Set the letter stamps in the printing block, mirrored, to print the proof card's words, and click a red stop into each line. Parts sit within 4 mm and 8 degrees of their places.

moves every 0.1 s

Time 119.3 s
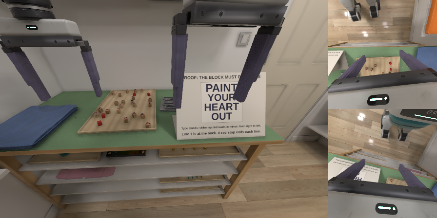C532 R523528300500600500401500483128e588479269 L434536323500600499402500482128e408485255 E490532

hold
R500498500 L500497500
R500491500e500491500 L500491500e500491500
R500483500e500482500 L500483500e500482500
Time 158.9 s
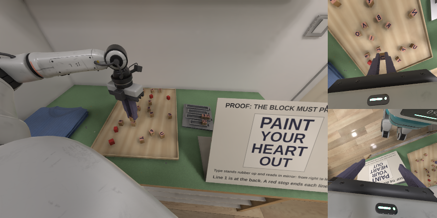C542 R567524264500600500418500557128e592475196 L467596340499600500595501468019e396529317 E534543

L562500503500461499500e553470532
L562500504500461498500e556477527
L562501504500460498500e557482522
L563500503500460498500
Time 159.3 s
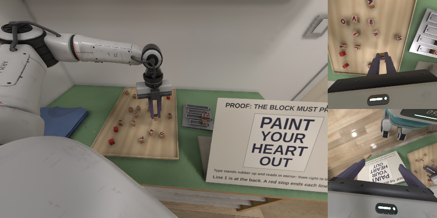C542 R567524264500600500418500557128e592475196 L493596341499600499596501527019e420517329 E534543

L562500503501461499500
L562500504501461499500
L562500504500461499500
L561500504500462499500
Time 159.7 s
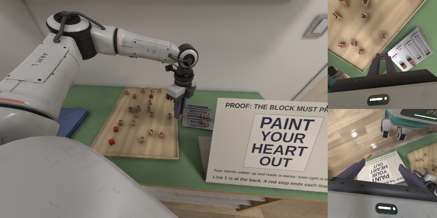C542 R567524264500600500418500557128e592475196 L517596342499600500571501571019e447514333 E534543

L555500504501466499500
L547500504501470498500
L536502503501477498500
L525504503501484499500
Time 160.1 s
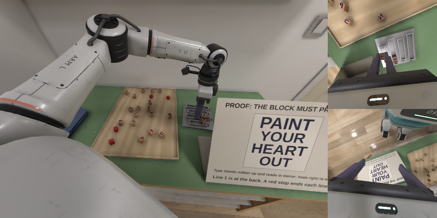C542 R567524264500600500418500557128e592475196 L540596343499600500526500596019e468515330 E534543

L514507502500491499500
L506510501
L501508501500499500500
L500505501
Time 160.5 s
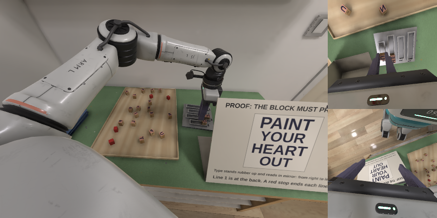C542 R567524264500600500418500557128e592475196 L544600343500600500518500598019e472517329 E534543

hold
hold
L500501500
hold
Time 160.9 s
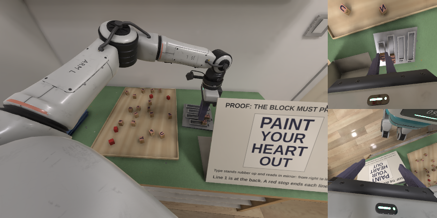C542 R567524264500600500418500557128e592475196 L544600343500600500518500598019e472518329 E534543

hold
hold
L499503500
L499507500
L500510500
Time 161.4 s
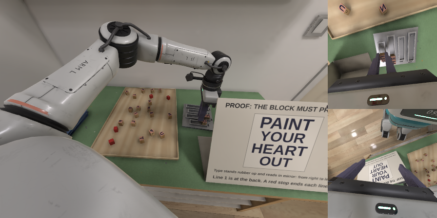C542 R567524264500600500418500557128e592475196 L544602343500600500518500598019e472518329 E534543

L500512500
L500512500
L501511500e502501499
L502508500
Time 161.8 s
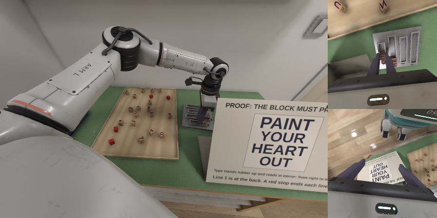C542 R567524264500600500418500557128e592475196 L544607343500600500518500598019e473520329 E534543

L502506500
L501505500
L501503500
hold
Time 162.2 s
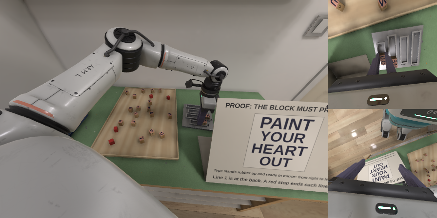C542 R567524264500600500418500557128e592475196 L545609343500600500518500598019e474521329 E534543

hold
L500501500
hold
L500501500500500499512
hold
L500501500500500500500
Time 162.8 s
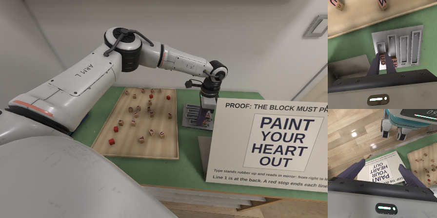C542 R567524264500600500418500557128e592475196 L545609343500600500518500598019e473521330 E534543

hold
hold
hold
L500499500
L500494500
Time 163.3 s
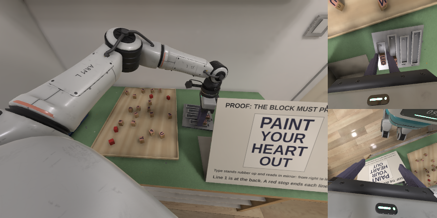C542 R567524264500600500418500557128e592475196 L545609343500600500518500598031e474521329 E534543

L500489500
L500486500
L499485500500501500500
L496485500500507500500
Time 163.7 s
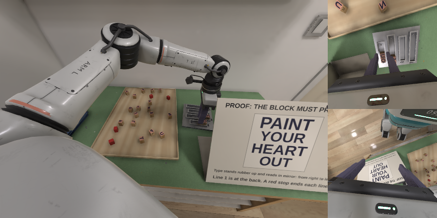C542 R567524264500600500418500557128e592475196 L545604343500600500519500598031e473518329 E534543

L491487501500515500500
L483491502500527500500
L476495502500539500500
L472498501500544501500
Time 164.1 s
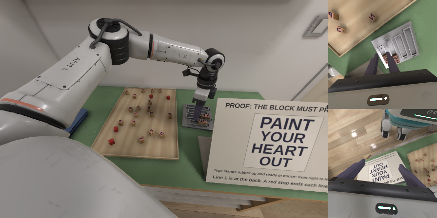C542 R567524264500600500418500557128e592475196 L539600344500600500548500588031e465517331 E534543

L472499499501545501500
L473499497501545500500
L473500495500545500500
L473501493500545501500
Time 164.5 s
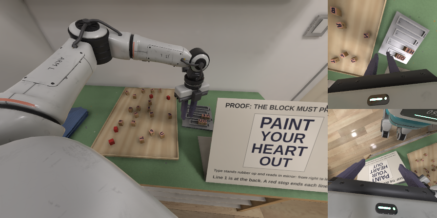C542 R567524264500600500418500557128e592475196 L526599343501600501595499530031e452518334 E534543

L473501492500545501500
L474500491500545501500e474502500
L474500491500545501500e475499498
L475500489500544501500
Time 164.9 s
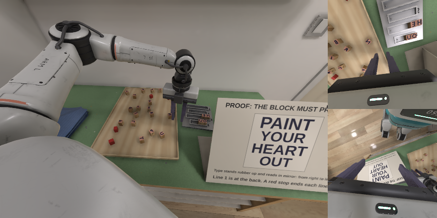C542 R567524264500600500418500557128e592476196 L516599339500600501596500471031e440518334 E534543

L475500489500544501500
L475500488500545501500
L475500487499545501500
L476500487499545500500
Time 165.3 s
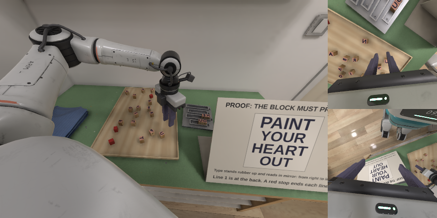C542 R567524264500600500418500557128e592475196 L503599334500600500550500413031e429520332 E534543

L476501487500545500500e476505494
L476501487500545501500e477501493
L476500487500545501500
L475500487500545501500
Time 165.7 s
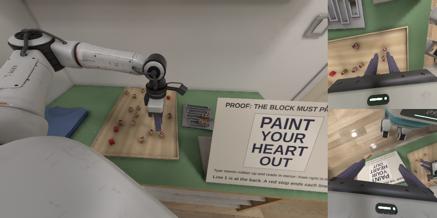C542 R567524264500600500418500557128e592475196 L494599329500600500492500400031e418523329 E534543

L475500487500545500500
L475500488500544501500
L476500489500543501500
L478500490500540501500
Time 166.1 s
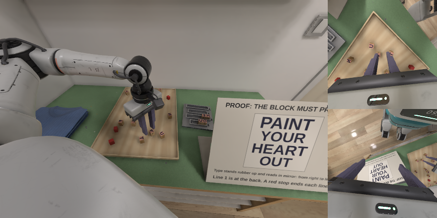C542 R567524264500600500418500557128e592475196 L482599323500600500426501433031e406527325 E534543

L481501492500534501500e482504489
L485503494500526501500
L490505496500518501500
L494508498500510500500
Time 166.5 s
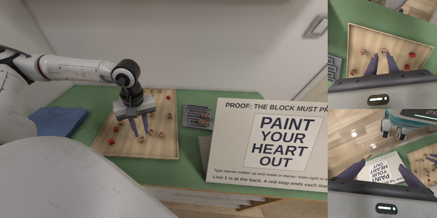C542 R567524264500600500418500557128e592475196 L475600320500600500405500468031e400529321 E534543

L498510500500504500500
L499509500
L500506500
hold
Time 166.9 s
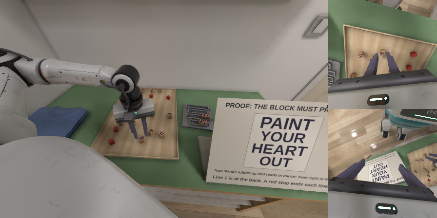C542 R567524264500600500418500557128e592475196 L474604320500600500404500471031e399530320 E534543

L500501500
hold
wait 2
L500504499500501500500
L499509499500502500500
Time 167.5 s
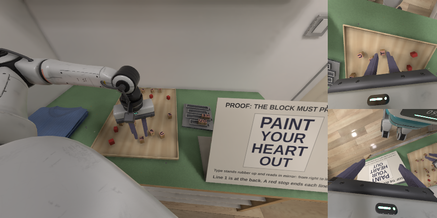C542 R567524264500600500418500557128e592475196 L474605320500600500404500472031e399531320 E534543

L499513500500502500500
L500514500
L500511500
L500506500500500500469
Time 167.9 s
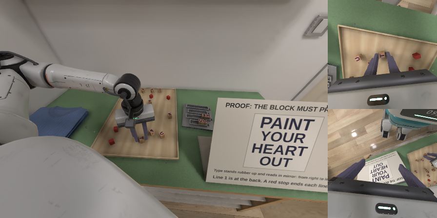C542 R567524264500600500418500557128e592475196 L474610320500600500404500474031e399532321 E534543

hold
L500501500
hold
L500500500
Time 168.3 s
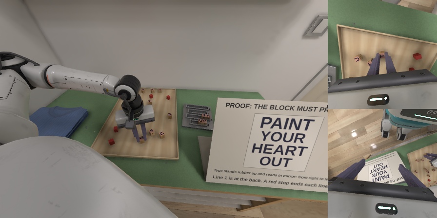C542 R567524264500600500418500557128e592475196 L474611320500600500404500474019e400532321 E534543

hold
L500499500
L500491500
L500483500
L500477500
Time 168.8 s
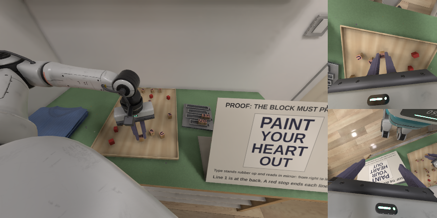C542 R567524264500600500418500557128e592475196 L474606320500600500404500474019e399532320 E534543

L501474500
L508478504499496500500
L518484509499491501500e521485513
L533489520500483501500e534480520
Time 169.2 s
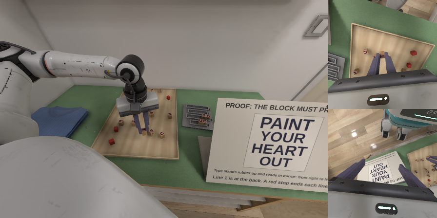C542 R567524264500600500417500557128e592475196 L480597323499600500407499464019e403528322 E534543

L546493531501476500500
L550497536500473499500
L550499538500473499500
L550500537501473499500
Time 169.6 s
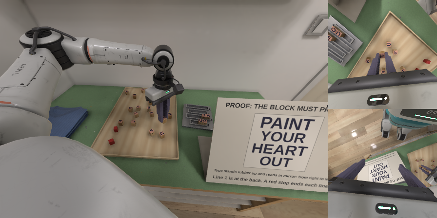C542 R567524264500600500418500557128e592475196 L501596338499600499428498431019e425522332 E534543

L552500533501473499500e552494510
L555500525501473499500e555494506
L557500516502474499500
L553501505502476499500
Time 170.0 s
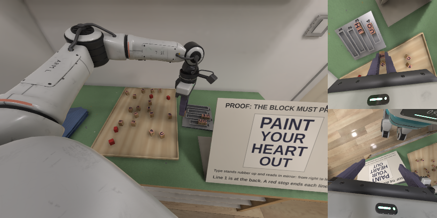C542 R567524264500600500418500557128e592475196 L525596347499600499461499408019e449520334 E534543

L546501497501480499500
L534502493501485499500
L523505493500489499500
L512509496500494499500
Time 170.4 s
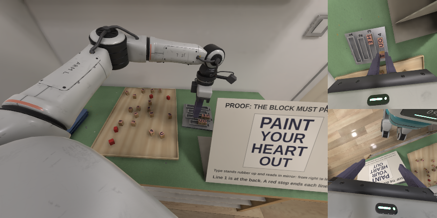C542 R567524264500600500418500557128e592475196 L539597344500600500481500402019e464521332 E534543

L505510498
L502508499
L501505500500499500500
L500503500
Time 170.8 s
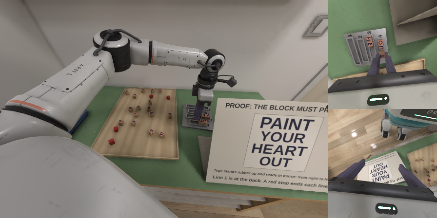C542 R567524264500600500418500557128e592475196 L539600344500600500483500402019e466522332 E534543

hold
hold
hold
L499503500500501500500
L498507501
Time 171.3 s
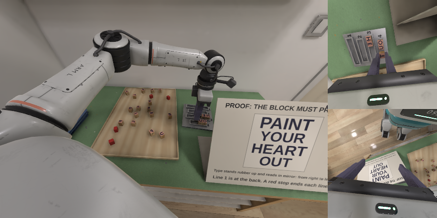C542 R567524264500600500418500557128e592475196 L539601344500600500482500402019e466523332 E534543

L499511501
L500513500
L501512500
L501510500
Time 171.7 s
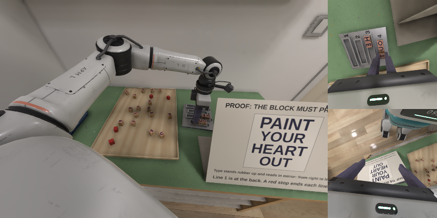C542 R567524264500600500418500557128e592475196 L539606344500600500482500402019e466525333 E534543

L501508500
L502507499
L502505500
L501503500
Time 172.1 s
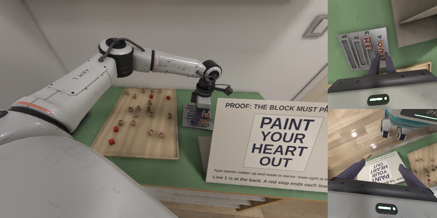C542 R567524264500600500418500557128e592475196 L540609344500600500482500402019e467527333 E534543

hold
hold
L500501500500500500512
hold
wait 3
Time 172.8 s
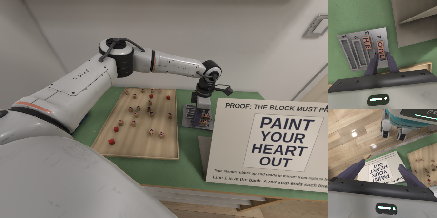C542 R567524264500600500418500557128e592475196 L540609344500600500482500402030e467527333 E534543

hold
L500497500
L500492500
L500487500
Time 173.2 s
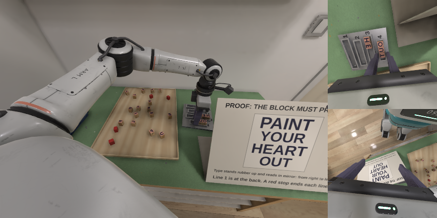C542 R567524264500600500418500557128e592475196 L540607344500600500482500402031e467526333 E534543

L500484500
L495484498500498500500
L487486496500495500500
L473490492500489500500e472487503
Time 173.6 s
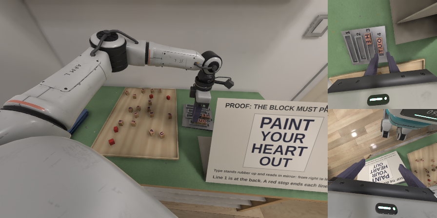C542 R567524264500600500418500557128e592475196 L536601343500600501487501401031e463523333 E534543

L457493488500482500500e456485503
L446496485499478500500
L442498484499477500500
L443500484499477500500
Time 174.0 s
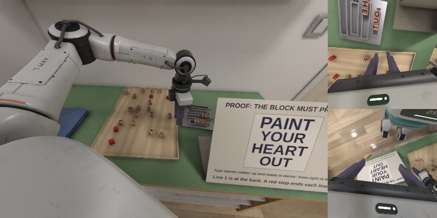C542 R567524264500600500418500557128e592475196 L513599337501600501520501402031e441518334 E534543

L443500483499477501500
L446501484499478501500
L452501486499480501500
L461502490499484501500
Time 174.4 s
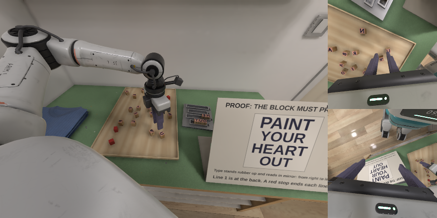C542 R567524264500600500418500557128e592475196 L491599330501600500549500413031e418520329 E534543

L472504493499489501500
L483507495500493501500
L491510497500496501500
L496510499e500501500
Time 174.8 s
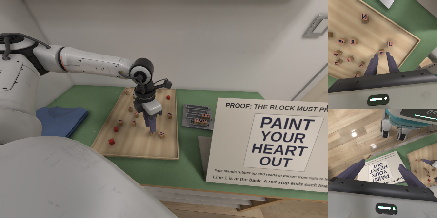C542 R567524264500600500418500557128e592475196 L484603328500600500557500418031e410524326 E534543

L499507501e500497500
L501504501e502499501
hold
hold
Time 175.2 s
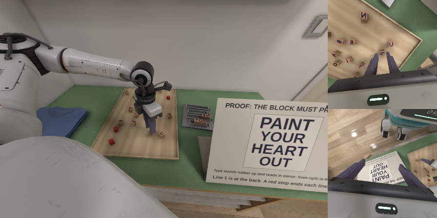C542 R567524264500600500418500557128e592475196 L484604329500600500557500418031e410523326 E534543

L500500500
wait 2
L499505500
L499509500500499500500
L500513500
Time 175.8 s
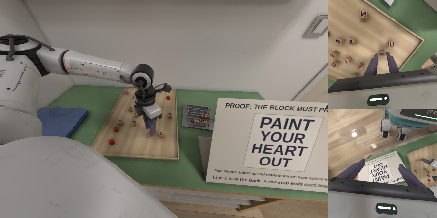C542 R567524264500600500418500557128e592475196 L484607329500600500557500418031e410524326 E534543

L500514500
L500511500
L500506500500500500469
hold
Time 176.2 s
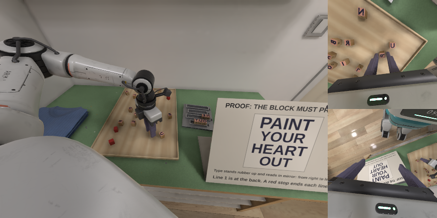C542 R567524264500600500418500557128e592475196 L484611329500600500557500418030e411526327 E534543

L500501500
hold
L500499500
L500492500
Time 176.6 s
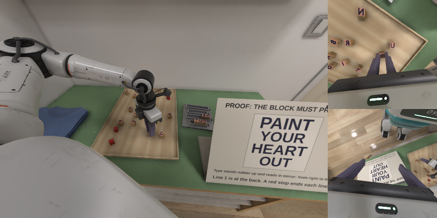C542 R567524264500600500418500557128e592475196 L484611329500600500557500418019e411526327 E534543

L500483500
L500476499
L500474501
L504478509500502500500
